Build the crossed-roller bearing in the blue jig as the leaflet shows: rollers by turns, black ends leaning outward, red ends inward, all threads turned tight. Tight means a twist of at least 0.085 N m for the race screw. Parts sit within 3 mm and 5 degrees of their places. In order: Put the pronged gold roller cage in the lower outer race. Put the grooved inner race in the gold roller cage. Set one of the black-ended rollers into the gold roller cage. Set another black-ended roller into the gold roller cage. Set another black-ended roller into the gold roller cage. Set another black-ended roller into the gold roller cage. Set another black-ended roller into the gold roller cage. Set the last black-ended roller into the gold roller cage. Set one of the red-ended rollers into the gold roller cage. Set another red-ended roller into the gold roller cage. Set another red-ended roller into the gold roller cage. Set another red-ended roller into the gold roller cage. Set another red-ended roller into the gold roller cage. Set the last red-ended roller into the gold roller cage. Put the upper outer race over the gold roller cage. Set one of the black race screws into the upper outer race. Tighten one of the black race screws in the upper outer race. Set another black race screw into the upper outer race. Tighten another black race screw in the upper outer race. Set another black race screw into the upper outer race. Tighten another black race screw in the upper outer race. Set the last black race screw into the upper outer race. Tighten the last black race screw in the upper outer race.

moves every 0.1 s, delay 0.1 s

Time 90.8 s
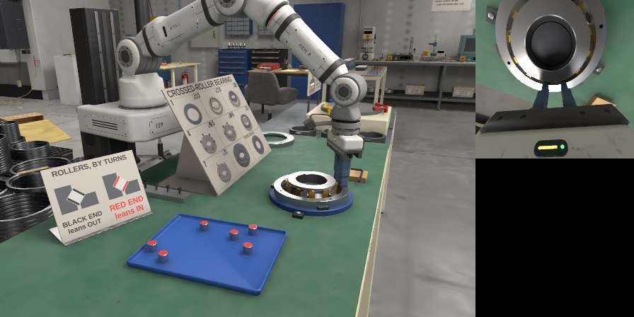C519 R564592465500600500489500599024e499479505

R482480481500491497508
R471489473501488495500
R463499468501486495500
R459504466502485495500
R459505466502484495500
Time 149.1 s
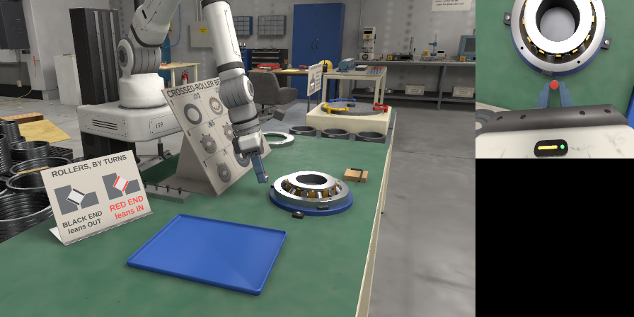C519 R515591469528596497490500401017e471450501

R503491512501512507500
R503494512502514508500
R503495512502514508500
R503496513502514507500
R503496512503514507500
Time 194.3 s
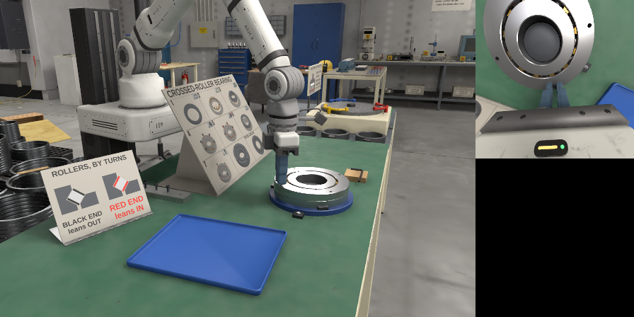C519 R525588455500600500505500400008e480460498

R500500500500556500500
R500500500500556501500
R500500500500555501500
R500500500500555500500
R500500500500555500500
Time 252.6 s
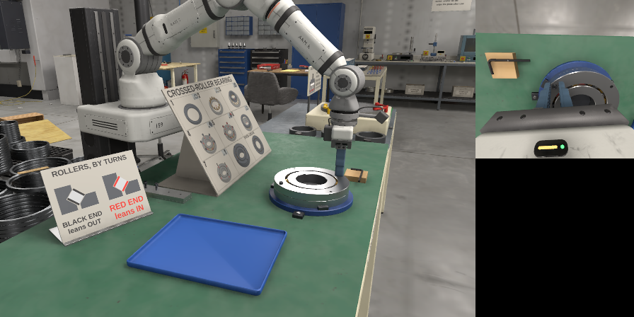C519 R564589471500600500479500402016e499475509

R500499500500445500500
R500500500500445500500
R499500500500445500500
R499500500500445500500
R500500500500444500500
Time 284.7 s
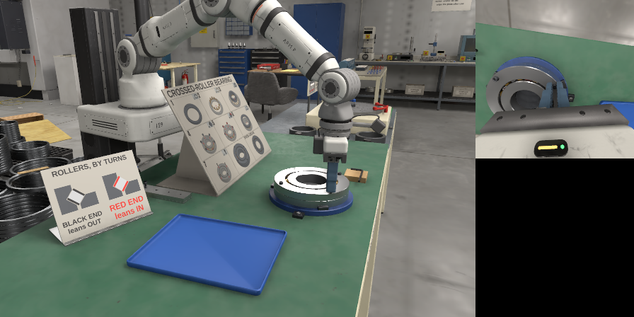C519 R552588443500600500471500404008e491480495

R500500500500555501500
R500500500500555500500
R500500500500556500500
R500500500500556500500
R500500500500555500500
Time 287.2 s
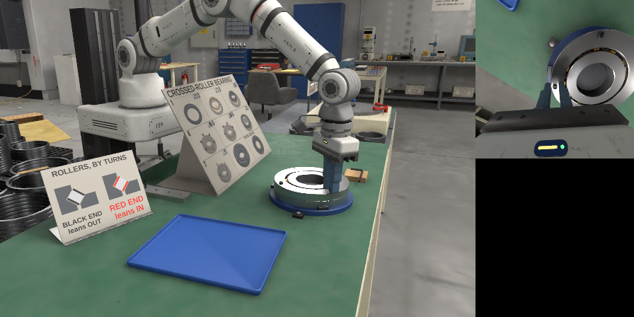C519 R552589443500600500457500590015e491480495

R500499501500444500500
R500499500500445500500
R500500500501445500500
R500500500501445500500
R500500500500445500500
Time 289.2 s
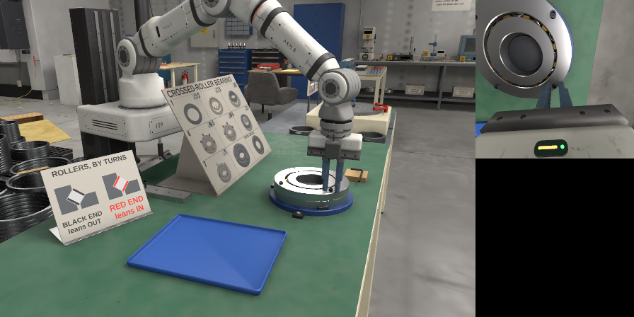C519 R552589443500600500597500476015e491480495

R500499500500487500500
hold
R500500500500500500485
hold
hold
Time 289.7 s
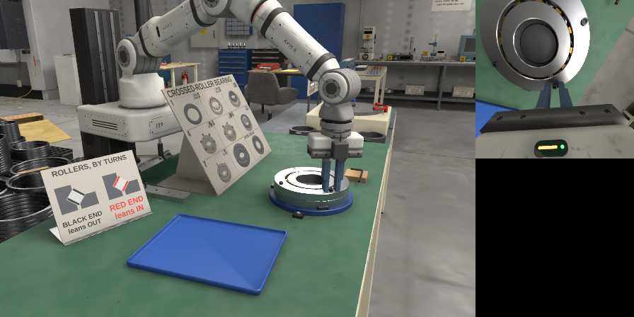C519 R552589443500600500600500506015e492480495

hold
hold
hold
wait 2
R500500500500523500500
R500500500500545500500
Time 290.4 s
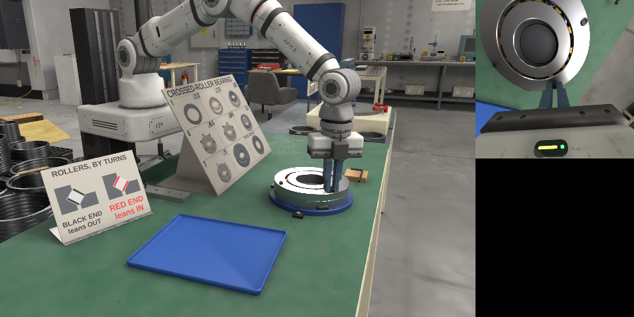C519 R552589443500600500600500503009e492480495

R500500500500554500500
R500500500500555500500
R500500500500556500500
R500500500500555500500
R500500500500555500500
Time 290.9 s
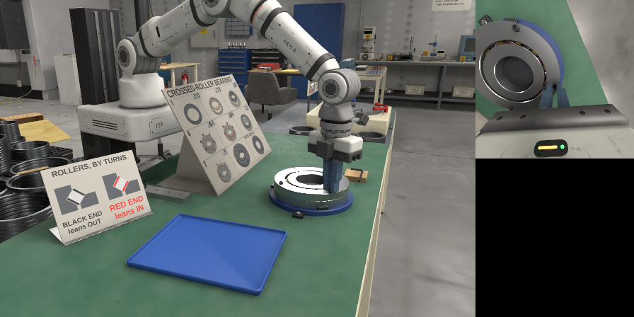C519 R552589443500600500557500418009e491480495

R500500500500555501500
R500500500500555501500
R500500500500555500500
R500500500500556500500
R500500500500556500500
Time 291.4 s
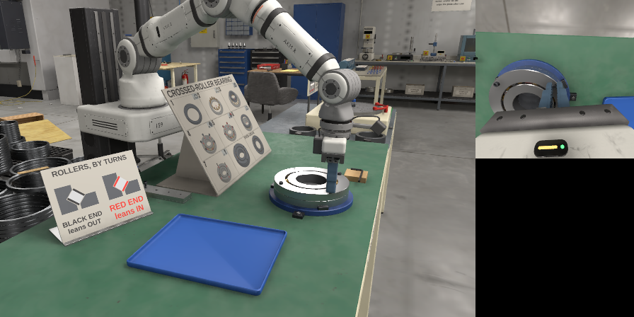C519 R552589443500600500462500408009e492480495

R500500500500555500500
R500500500500555500500
R500500500500555500500
R500500500500555501500
R500500500500555501500
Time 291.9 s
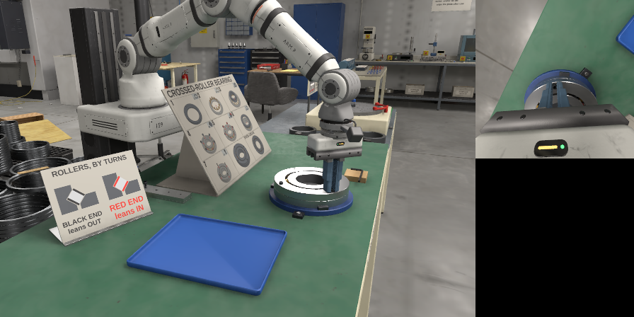C519 R552589443500600500401500483009e491480495

R500500500500556500500
R500500500499556500500
R500500500499555500500
R500500500500555500500
R500500500500555500500
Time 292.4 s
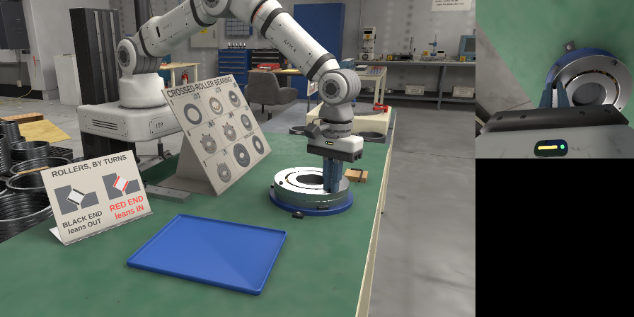C519 R552589443500600500433500574009e492480495

R500500500500555500500
R500500500500555500500
R500500500500556500500
R500500500500552500510
R500500500500533500507
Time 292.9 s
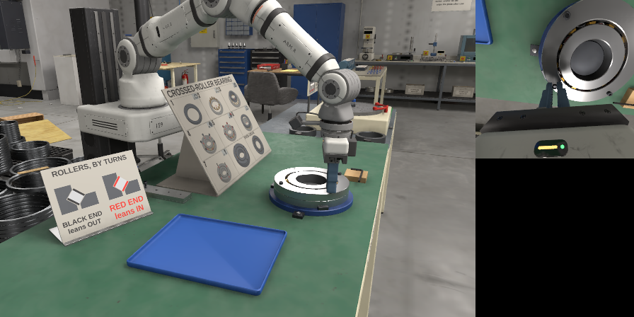C519 R552589443500600500527500596009e491480495

R500500500500513500500
hold
R500499500500496500500
R500499500500477500500
R500499500500457500500
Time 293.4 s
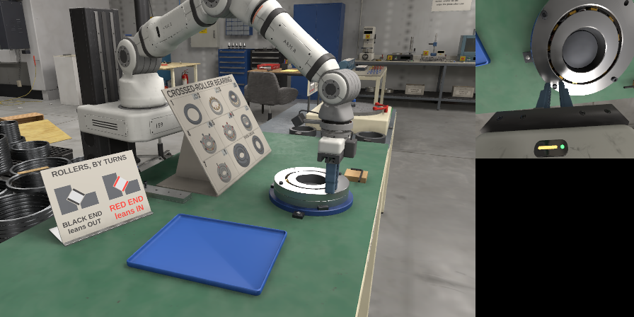C519 R553589443500600500541500591016e491480495

R499500500500447500500
R499500500500445500500
R500500500500445500500
R500499500500444500500
R500500500500444500500
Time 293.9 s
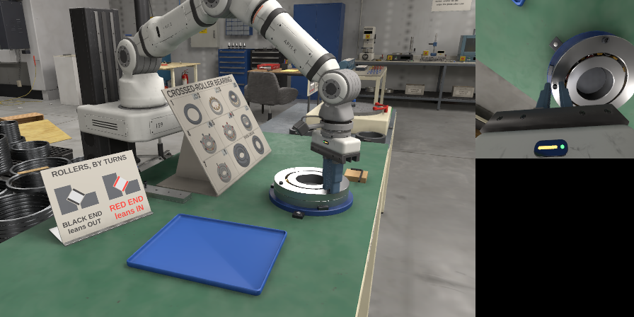C519 R552589443500600500448500586016e492480495

R500500500500445499500
R500500501501445500500
R500499500500445500500
R500500500500445500500
R500499500500445500500
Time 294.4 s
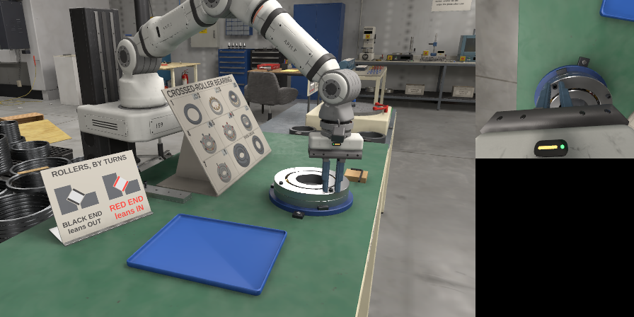C519 R553589443500600500400500502016e492480495

R499500500500444500500
R500500500500444500500
R500500500501445500500
R500499501501445500500
R499499500500445500500
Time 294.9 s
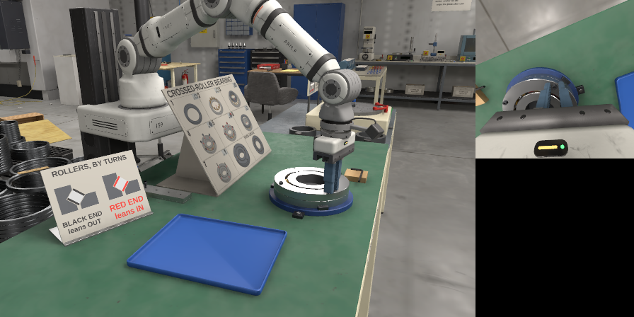C519 R553589443500600500445500417016e492481495

R500499500500445499500
R500500500500445499500
R500500500500445500500
R499500500500444500500
R500500500500444500500
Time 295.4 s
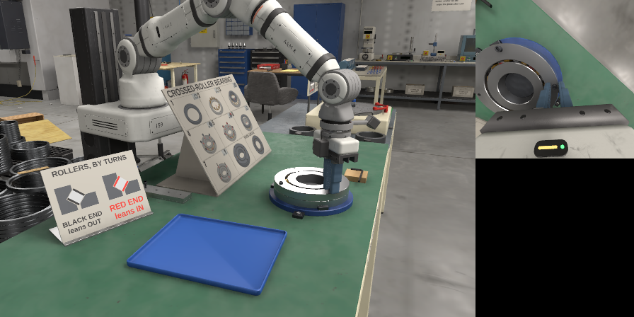C519 R553589443500600500541500409016e492480495

R500500500500445500500
R500499500500445500500
R500499501500445499500
R500499500500448499500
R500500500500467500500
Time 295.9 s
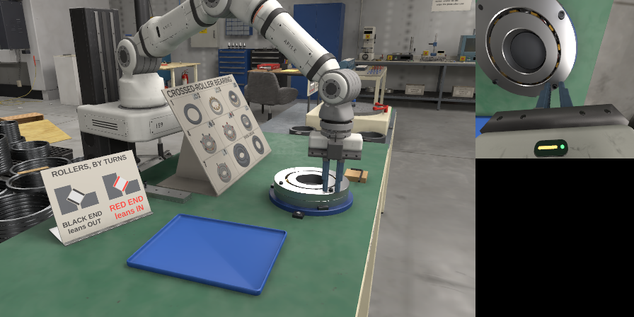C519 R553589443500600500599500486016e492480495

hold
R500500500500498500500
R499499500500500500484
hold
hold
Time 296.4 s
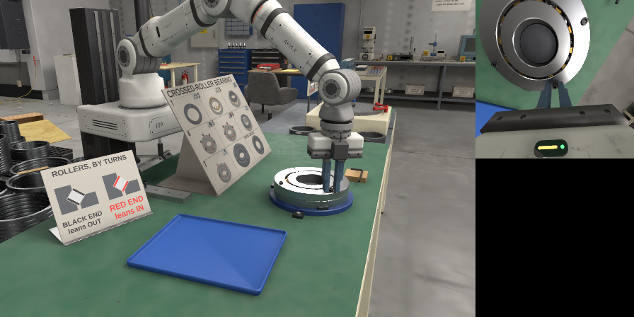C519 R552589443500600500600500505010e492481495

hold
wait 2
R500500500500522500500
R500500500500545500500
R500500500500555500500
R500500500500555500500
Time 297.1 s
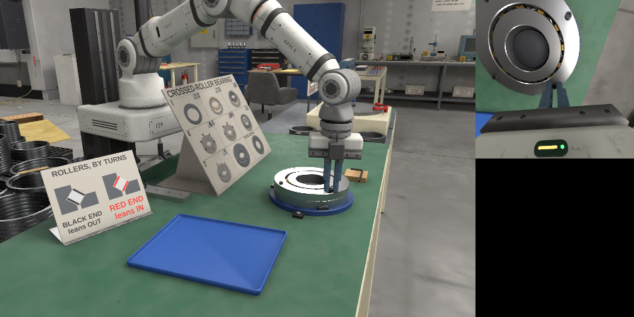C519 R552589443500600500597500474009e492481495

R500500500500555500500
R500500500500555500500
R500500500500555501500
R500500500500555501500
R500500500500555500500
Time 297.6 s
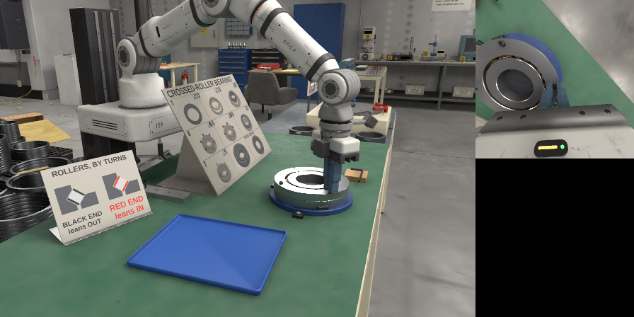C519 R552589443500600500530500405009e491480495

R500500500499555500500
R500500500500556500500
R500500500500556500500
R500500500500555500500
R500500500500555500500
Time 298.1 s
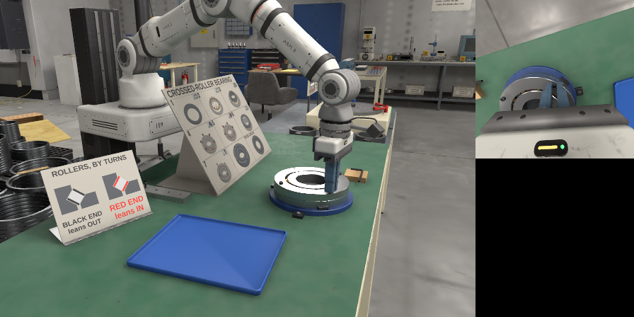C519 R552589443500600500435500424009e491480495

R500500500500555500500
R500500500500555501500
R500500500500555501500
R500500500500556500500
R500500500500556500500
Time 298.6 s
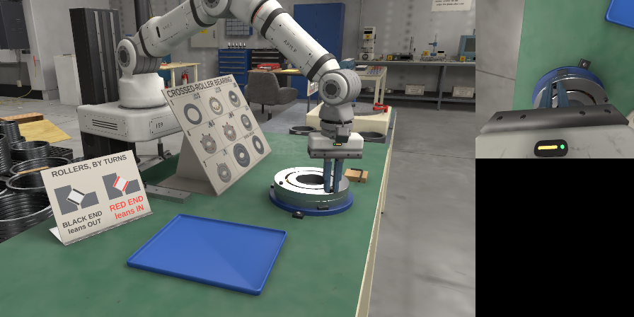C519 R552589443500600500401500513009e492481495

R500500500500555500500
R500500500500555500500
R500500500499555500500
R500500500500555501500
R500500500500555500500
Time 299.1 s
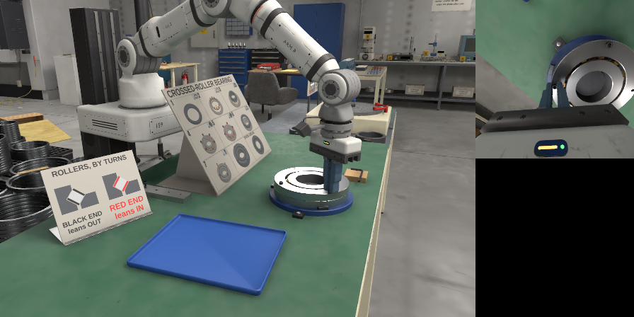C519 R553589443500600500458500591009e491480495

R500500500500556500500
R500500500500552500510
R500500500500533500507
hold
R500500500500502500500
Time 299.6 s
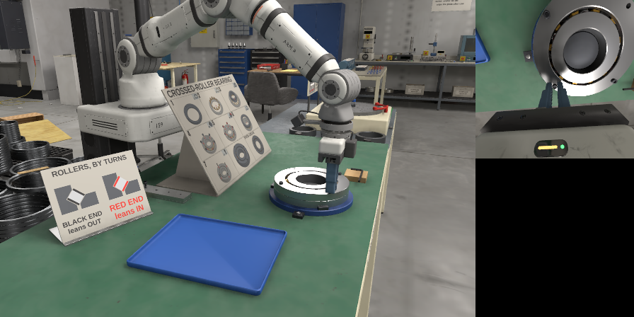C519 R553589443500600500544500590014e491480494

R499499500500496500500
R499499500500478500500
R500499500500457500500
R500500500500447500500
R500500500500445500500
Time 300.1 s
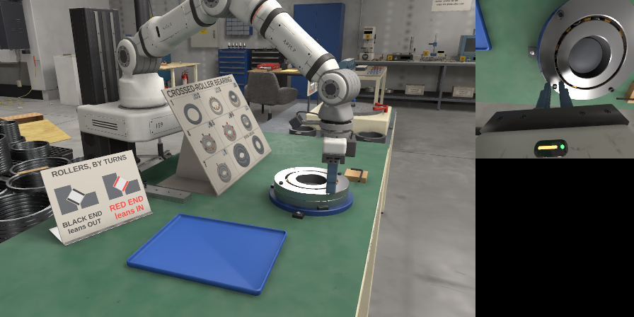C519 R552589443500600500516500599016e491480494

R500500500500445500500
R500500500500445500500
R500500500500445499500
R500499500500444499500
R499499500500444500500
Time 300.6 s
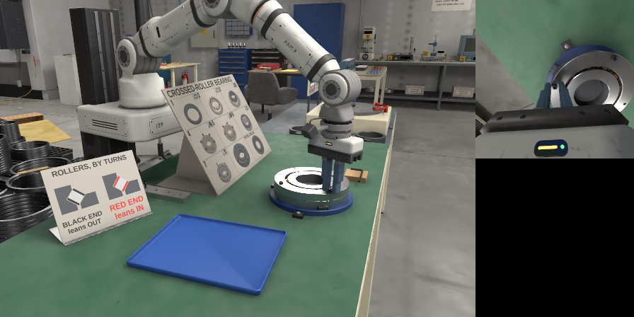C519 R553589443500600500425500567016e492481495

R500500501500445500500
R500500501500445500500
R500500500500445500500
R500499500500445500500
R500500500500445500500
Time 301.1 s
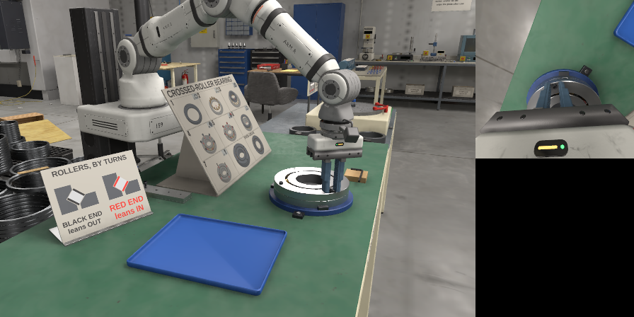C519 R553589443500600500404500472016e492480495

R500500500500444500500
R499500500500444500500
R499499500500445500500
R500499500500445500500
R500500500500445500500
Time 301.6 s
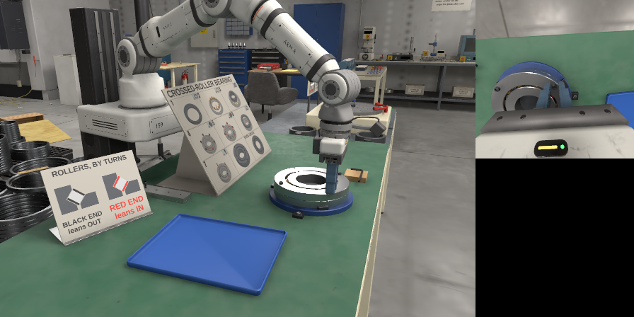C519 R552589443500600500472500404016e491480495

R500500500500445500500
R500500500500445500500
R500499500500445500500
R500500501500444500500
R500500500500444500500
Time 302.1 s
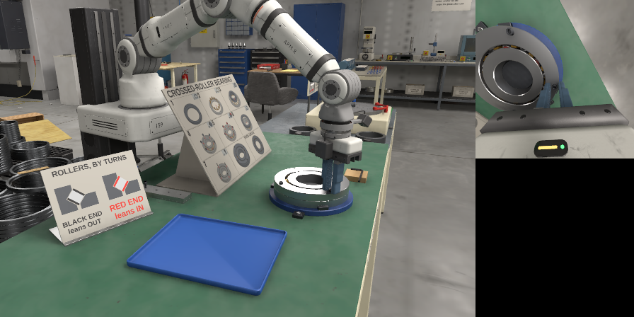C519 R552589443500600500566500425016e492481495

R500500500500445500500
R500499500500449500500
R500499500500467500500
hold
R499500500500498500500
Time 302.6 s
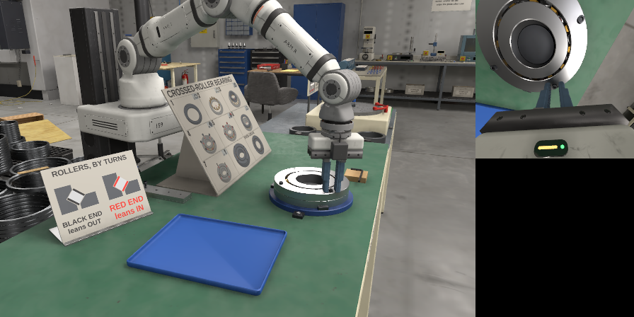C519 R553589443500600500600500503016e492481495

R499500500500500499484
hold
hold
hold
hold
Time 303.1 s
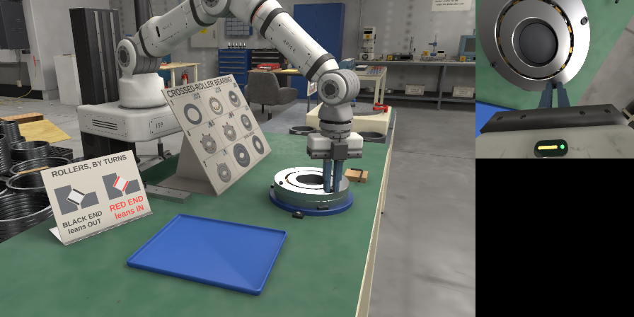C519 R552589443501600499600499505009e491480495

hold
R500500501501504501500
R500500501501523501500
R500500501500543500500
R500500501500553500500
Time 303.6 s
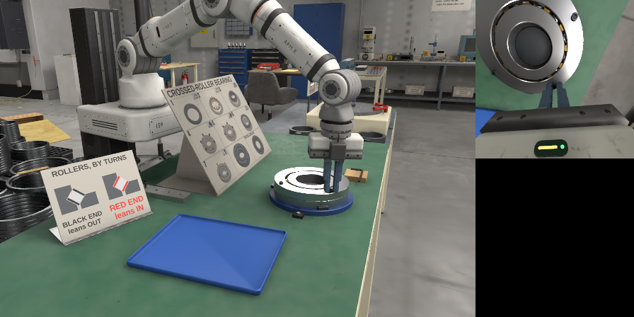C519 R552589443500600500599500483009e492481495

R500500501500556500500
R500500501500557500500
R500500500500556500500
R500500500500556500500
R500500500500556500500
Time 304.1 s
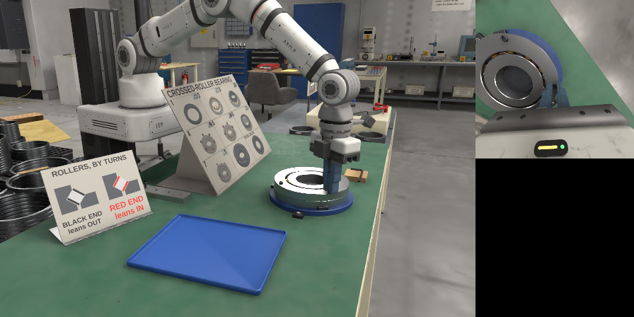C519 R552589443500600500538500408009e491480495

R501500500500556500500
R501500500500556500500
R501500500500556500500
R501500500500556500500
R500500500500556500500
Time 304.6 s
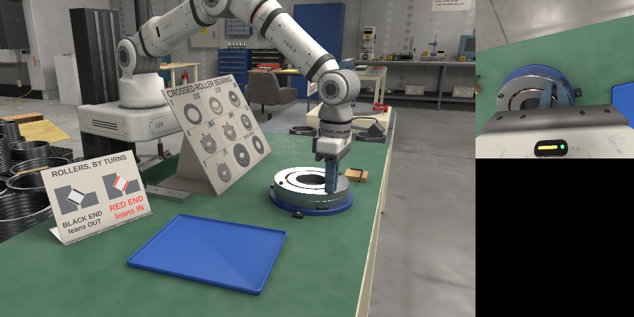C519 R552589443500600500441500419009e492480495

R500500499500556500500
R500500499500556500500
R500500499500556500500
R500500499500556500500
R500500499500556500500
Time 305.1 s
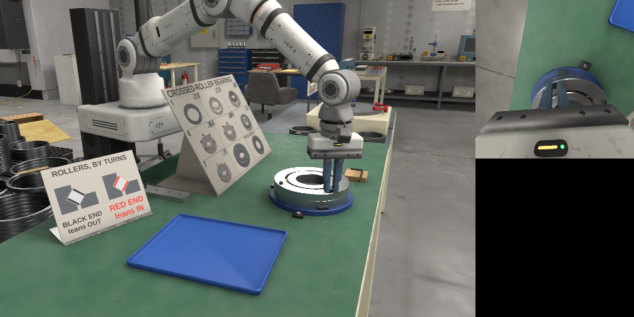C519 R552589444500600500400500508009e492481495

R500500499500556501500
R500500499500556501500
R500500499499556501500
R500500500499557500500
R500500500499557500500
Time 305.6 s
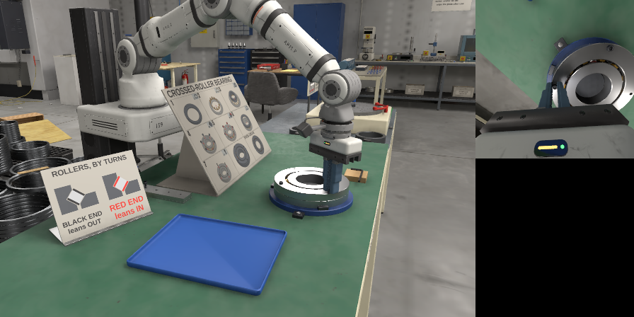C519 R552589443499600500454500589009e492481494

R500500500500553500500
R500500500500534500500
hold
hold
hold
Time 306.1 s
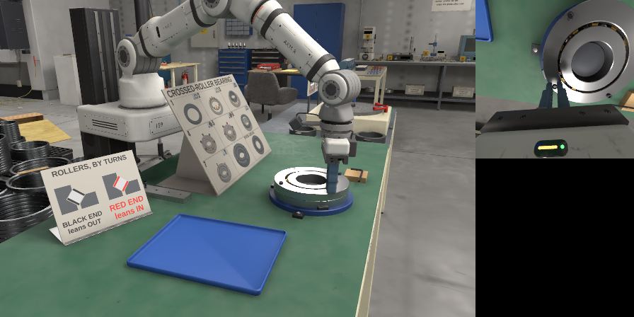C519 R552589443500600500514500599009e492481495

R500500500500519500500
R500500500500536500500
R500500500500528500500
R500500500500511500500
hold
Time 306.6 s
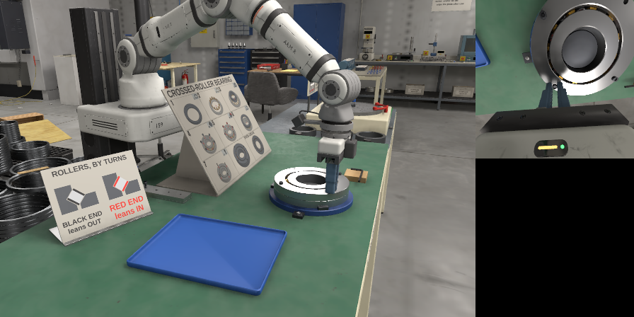C519 R553589443500600500546500589009e492481495

hold
R500500500500500500513
hold
hold
hold
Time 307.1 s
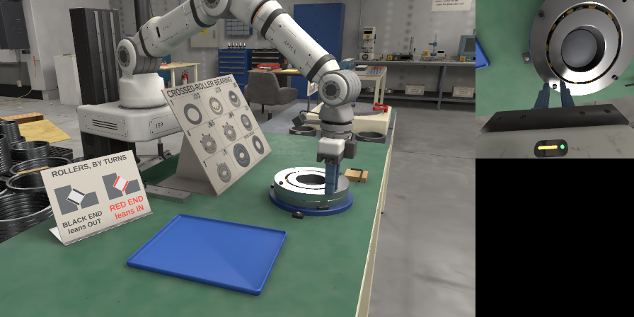C519 R553589443500600500547500588022e492481494

R499499500500496500500
R499499500500478500500
R500499500500458500500
R500500500500448500500
R500500500500446499500
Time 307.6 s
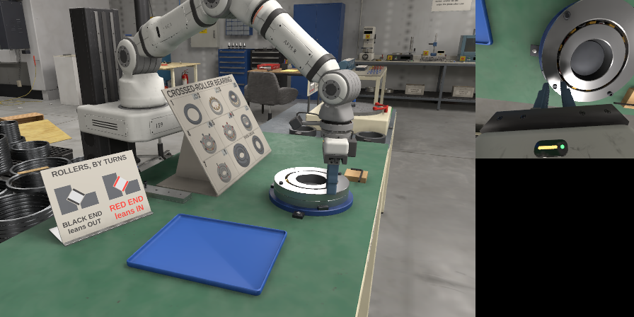C519 R552589443500600500508500600022e492481494

R500500500500446499500
R500499500500446500500
R500500501500445500500
R500500501500445500500
R499499500500446500500
